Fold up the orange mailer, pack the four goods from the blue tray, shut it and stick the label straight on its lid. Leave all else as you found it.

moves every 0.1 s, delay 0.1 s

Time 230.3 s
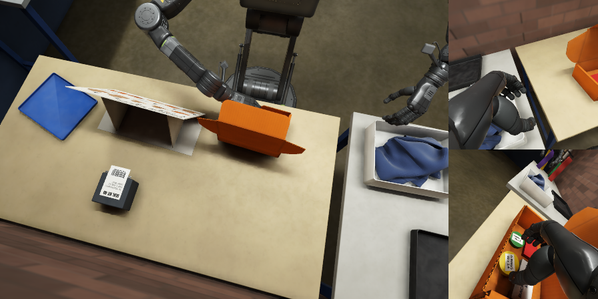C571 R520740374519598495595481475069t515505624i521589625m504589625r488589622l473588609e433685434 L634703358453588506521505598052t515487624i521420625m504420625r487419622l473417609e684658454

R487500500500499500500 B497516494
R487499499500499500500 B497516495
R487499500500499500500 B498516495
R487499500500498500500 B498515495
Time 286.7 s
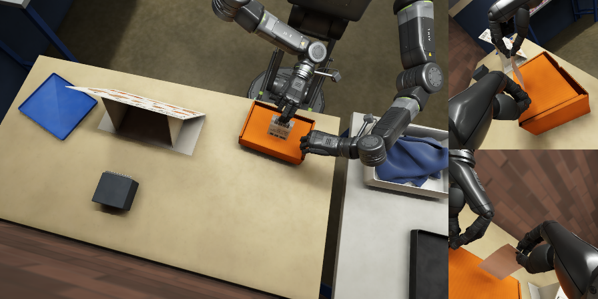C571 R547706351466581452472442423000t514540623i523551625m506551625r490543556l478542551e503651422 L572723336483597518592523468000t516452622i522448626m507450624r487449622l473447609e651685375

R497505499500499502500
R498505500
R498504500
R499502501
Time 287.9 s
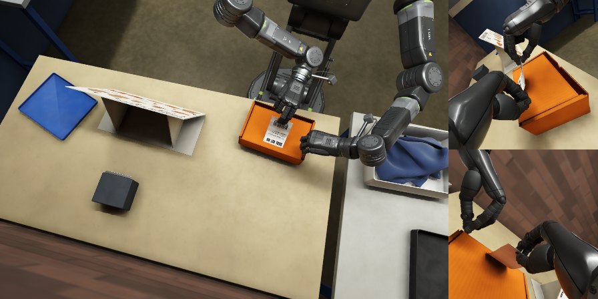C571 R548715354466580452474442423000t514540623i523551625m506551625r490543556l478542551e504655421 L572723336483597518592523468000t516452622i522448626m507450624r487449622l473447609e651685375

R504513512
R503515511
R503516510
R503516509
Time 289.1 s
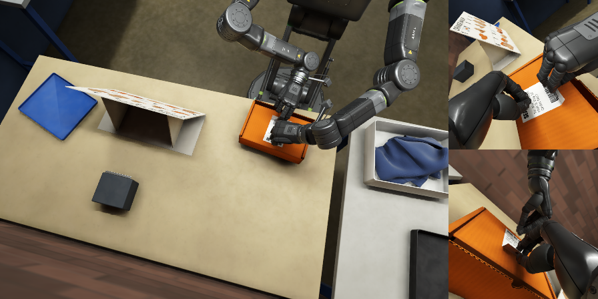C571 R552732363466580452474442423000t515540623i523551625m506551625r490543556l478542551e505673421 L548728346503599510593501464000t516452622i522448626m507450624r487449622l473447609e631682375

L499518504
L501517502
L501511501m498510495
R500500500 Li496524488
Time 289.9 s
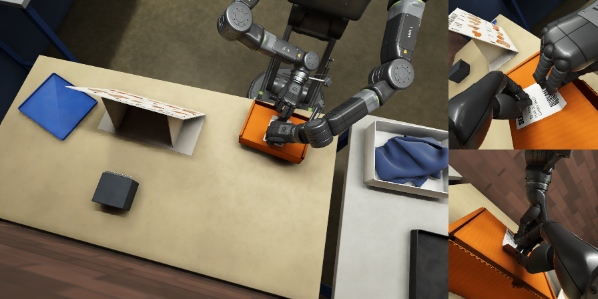C571 R552732363466580452474442423000t515540623i523551625m506551625r490543556l478542551e506673421 L546734347503600509593501464000t515446620i524453624m503454622r488452620l473447609e628683376

Lt505475484i495516492m501506498
R500499499 Lt507474483i498520490m501507497
Lt507474482
R500499499 Lt506483490i498514493m502505498
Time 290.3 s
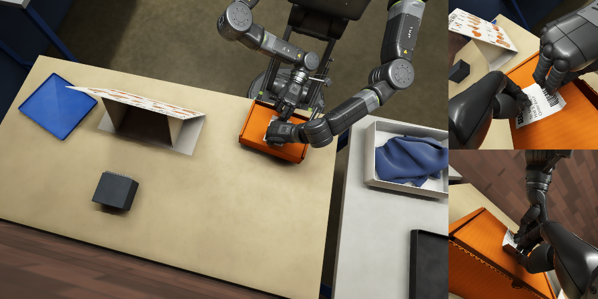C571 R552732363465580452474442423000t515540623i523551625m506551625r490543556l478542551e506673421 L546734347503600509593501464000t513444619i521453624m503454622r488451620l473447609e628683376

Lt505485492i498512494m502503499
Lt505484491
Lt505479487i498516492m501505498
Lt505478485i497516491m501506497
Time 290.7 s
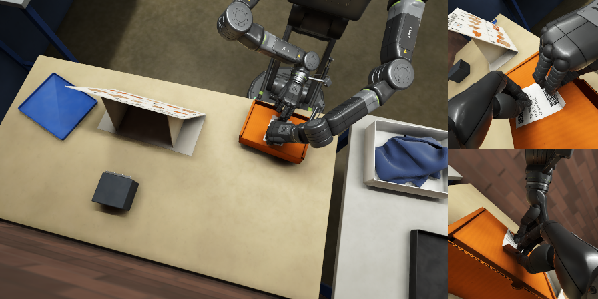C571 R552732363465580452474442423000t514540623i523551625m506551625r490543556l478542551e506673421 L546734347503600509593501464000t514444619i522453624m504454622r488451620l473447609e628683376

Rt502512496i499495498m500493496 Li497517491
Lt506476484i497518490
R500499499t502509497i499496499m499495497 Lt505475483i497518490m500506497
R499496497t500503499i500499500m499498499 Lt505475483
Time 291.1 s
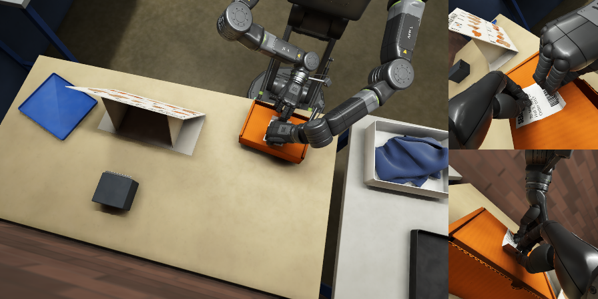C571 R551732363466580452474442423000t515540624i524551625m507551625r490543556l478542551e505673421 L546734347503600509593501464000t515444619i522453624m505455622r488452620l473447609e628683376

R499491495t499500500i499500500m499500500
R498488494t500499500i500501500m500501500
R498488494t500502500i500500499m500500499
R498488494t500502499i500501500m500501500
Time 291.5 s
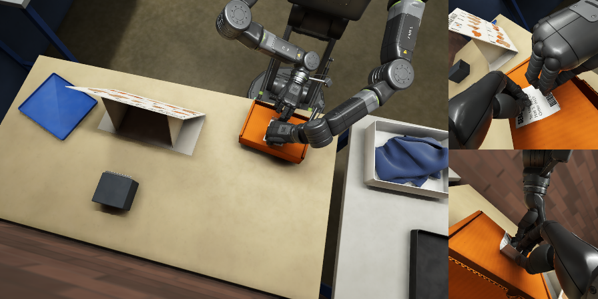C571 R551729361466580452474442423001t515536625i523552625m506552625r490543556l478542551e505671421 L546734347503600509593501464000t514443619i522453624m504455622r488452620l473447609e628683376

R497487493t500502499i500503500m500502500
R497486491t500496498i500510500m500511500r500499502l500499501
R497486492t500489498i500515500m500516500r500497503l501498505
R499487497t500490498i500513501r500498506l500499504e498490500
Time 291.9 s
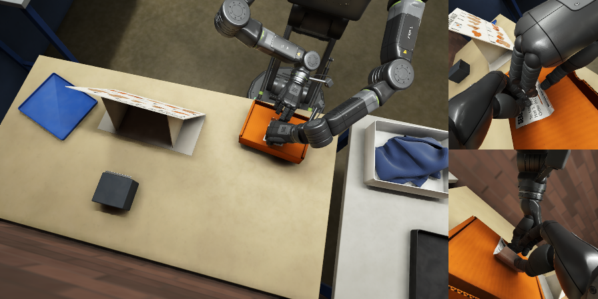C571 R549724357465580452474442423014t515529625i523558625m506558625r490542557l478541551e503669421 L546734347503600509593501464000t514443619i521453624m504455622r488452620l473447609e628683376

R501489502t500493498i500508501r500499504l501498504e499491500
R503489504t498500498m500503500l500499504e499492500
R504487505t498504498r500500502l501499504
R505485507t497507499m500503501r500500502 L504510500
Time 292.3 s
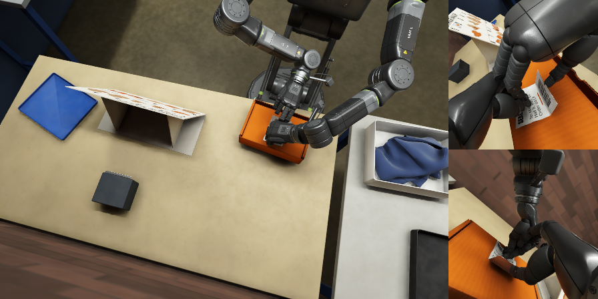C571 R549722357465580451474442423039t517514624i523568626m506567625r490540562l478539557e503666421 L546734347503599510593501464000t514443619i521454623m504455622r488452620l473447609e628683376

R505483509t497507499i500499499m500501500r500500504
R506481512t498512499i500496499m500497499r500500502
R506480513t499517498m500495498r500500498l500501498
R503491509t501514498i500496499m500495498l501500497
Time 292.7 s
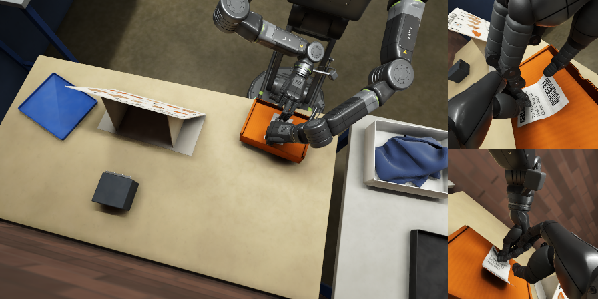C571 R551715361465580451474442423029t515522623i523566625m506567624r490540565l479539559e503663421 L546734347503600509593501464000t514443619i521455623m504455621r488452620l473447609e628683376

Rt499499501i500505501m500504501r500500502l500500501
R500500500t499494502r500500502l500500502
Rr500500502l500500502
R497499502r500500501
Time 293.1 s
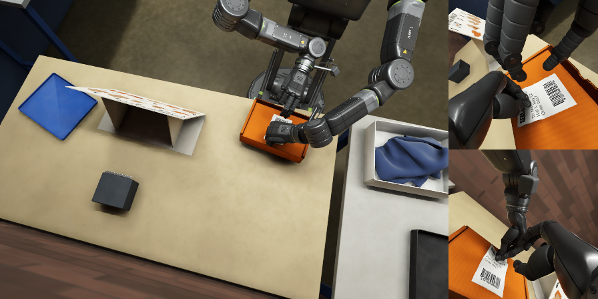C571 R551714362466580452474442423029t515525624i523569626m506569625r490540565l479539559e502662422 L546734347503600509593501464000t514443619i521455623m504455621r488452620l473447609e628683376

R483497512e483494510
R467494523501500499500t500498500i500501500m500501500e468489521 L504507500
R459494526502500497500e459488530 L504499500501501499500
R458497524504499495500t500498500i500502500m500502500e458488536 L505491502501502499500
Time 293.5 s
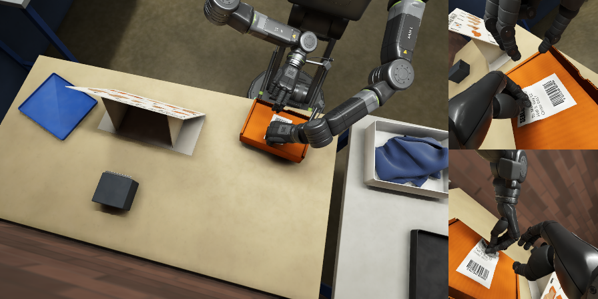C571 R542712368467581452473443422032t515523624i523570626m506570625r490540566l479539559e495660426 L546734347503600509593501464000t514443619i521455623m504455621r488451620l473447609e628683376

R460499519506499492500t500496500i500504500m500504500 L511490518
R463500516509498488500t500498500i500502500m500502500 L516493534
R464500514510498486500t500494500i500506500m500506500 L513500528
R464501513510498485500t500498500i500502500m500502500e467492555 L505504512
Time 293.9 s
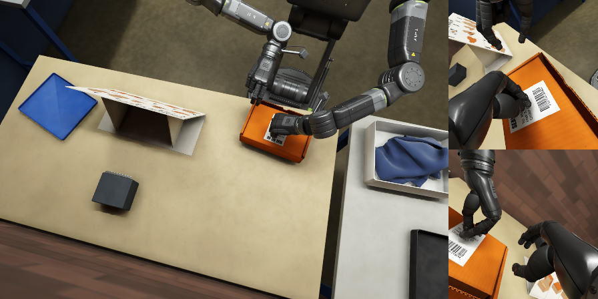C571 R525713376480590461468456416039t515520624i523574626m506574625r490540566l479539559e477656444 L550731356504599509593500462000t514443619i521455623m504455621r487449622l473447609e637685375

R462503512510498485500t500493500i500507500m500507500e474493554 L500507501
R461504511510498485500t500498500i500501500m500501500e479494552 L500507499
R462503512510498486500t500493500i500506500m500506500 L501498500e500498499
R465502512509498486500t500493500i500506500m500506500 L503491503e503494498
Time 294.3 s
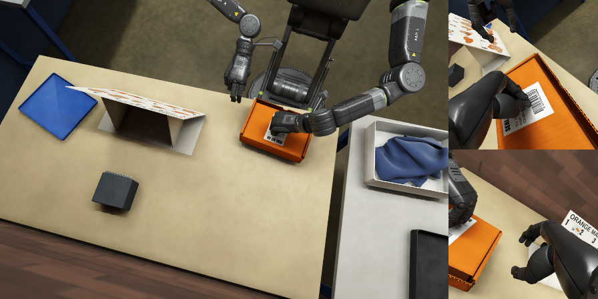C571 R509715381501597475463477410049t515515624i523579626m506579625r490540566l479539559e464653467 L550734357503599510593501462000t514443619i521455623m504455621r488450621l473447609e638686375

R479499507505499491500m500506500 L508490515e513496498
L512496526
L510502520
L505505507
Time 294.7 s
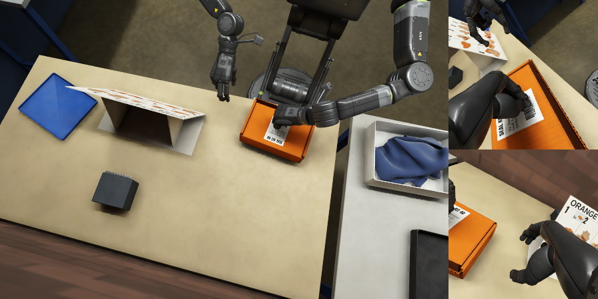C571 R502716384512598481462487408062t514508624i523585626m506585625r490540566l479539559e461652478 L553731364504599510593500462000t514443619i521455623m504455621r487449622l473447609e644686375

L501507501
L500507501
L500504501
hold
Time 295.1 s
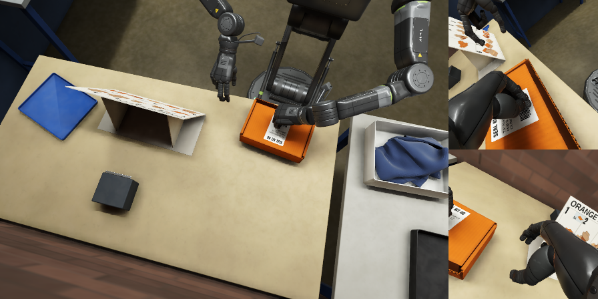C571 R502716384511598481462487408062t514508624i523585626m506585625r490540566l479539559e461652478 L553734364503599510593501462000t514443619i521455623m504455621r488450621l473447609e645687375

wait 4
R502499501
hold
hold
hold
L503486500
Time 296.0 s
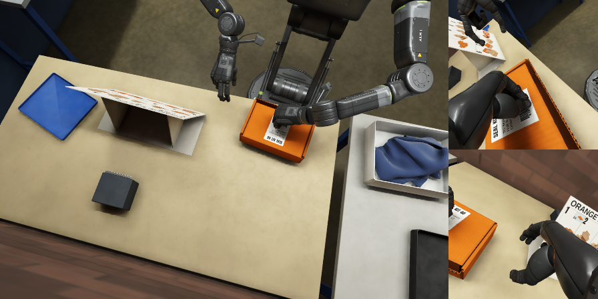C571 R502716384511598481462487408062t514508624i523585626m506585625r490540566l479539559e461652478 L553734364503599509593501462000t514443619i521455623m504455621r488451621l473447609e645687375

L506471499t506476484
L516467494498500502500t504486491i498510495m500501500r500497500l500498500
L528474490497500504500t502503500i499500499m500496502
L540481484496500506500t501521505i500488502m499490502r500492500l499493500e540493502
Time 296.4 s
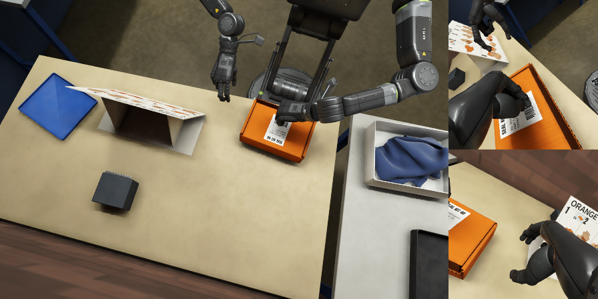C571 R502716384511598481462487408062t514508624i523585626m506585625r490540566l479539559e461652478 L556725363503600509593501462000t514443619i522454623m504455622r487448622l473447609e648684374

L547486481495501507500t500517506i499492502m500491503r500498500l500498500e546495506
L551489479495501508500t501522506i499488502m499489503r500494500l500494500e548498509
L550490480495500508500t501520507i500490503m499489505r500498500l500497500e546499512
L549489480495500507500t501526507i500485503m499488504r500493500l500492500
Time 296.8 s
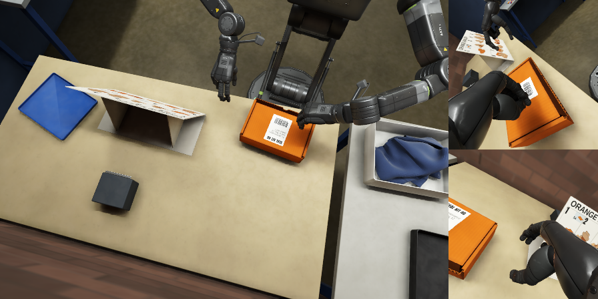C571 R503716384511598481462487408062t514508624i523585626m506585625r490540566l479539559e461652478 L574719355492600501592507461000t514444617i522452623m504453621r487443622l473442609e667682377

L550488480495500507500t501521507i500490503m500489505r500499500l500499500
L550490480495500507500t501527507i500484503m500487504r500495500l500495500
L547490481495500507500t501533508i501480504m500483504r500491500l500491500
L530494488497501505500t501537508i501474504m499475505r500486500l500487501
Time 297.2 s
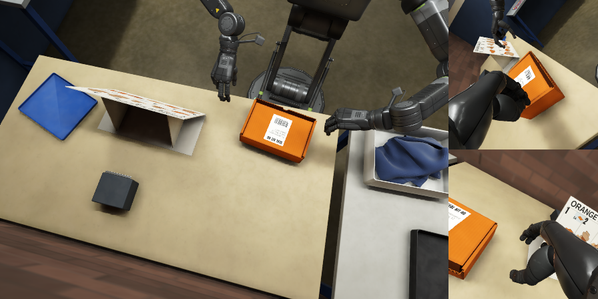C571 R503716384511598481462487408062t514508624i523585626m506585625r490540566l479539559e461652478 L595714346481598494591515461000t514444616i521451621m504451620r487438622l472436609e684681384

Lt501544509i500474505m499470505r500483500l500486500
L500499501t500546509i502466505m499468505r500483500l500483500
Lt501528502i499476501m501480501r500485500l500484498
Lt500514500m501488500r500490500
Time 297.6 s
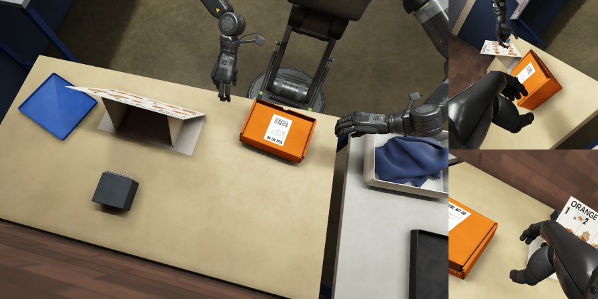C571 R503716384511598481462487408062t514508624i523585626m506585625r490540566l479539559e461652478 L602713343477597491590518459045t515483624i522425626m503421625r487419622l472417610e689681386

L500499501
hold
hold
hold
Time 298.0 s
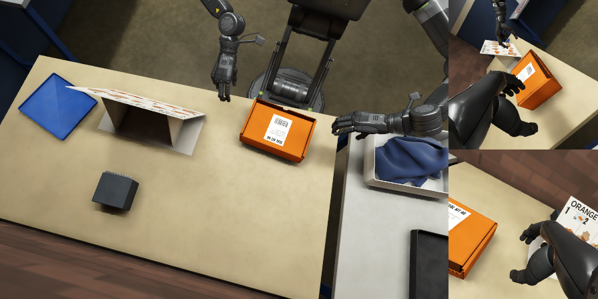C571 R503716384511598481462487408062t514508624i523585626m506585625r490540566l479539559e461652478 L602713343477597491590518460072t515497624i521409626m504409625r487409622l473411609e689681386

hold
hold
hold
hold
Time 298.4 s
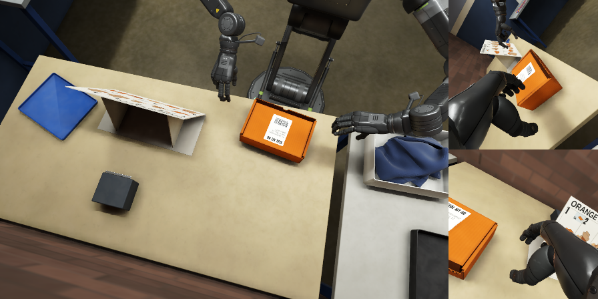C571 R503716384511598481462487408062t514508624i523585626m506585625r490540566l479539559e461652478 L602713343477597491590517460073t515497624i521409626m504409625r487409622l473411609e689681386

hold
hold
hold
hold
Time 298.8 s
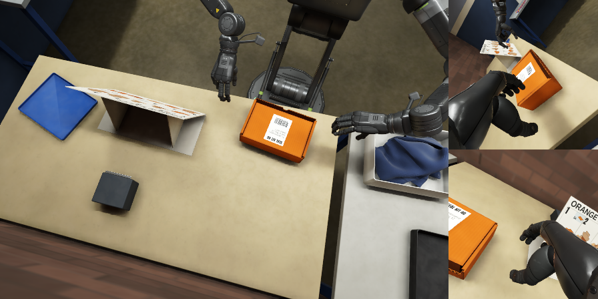C571 R503716384511598481462487408062t514508624i523585626m506585625r490540566l479539559e461652478 L602713343477597491590518460073t515497624i521409626m504409625r487409622l473411609e689681386

done
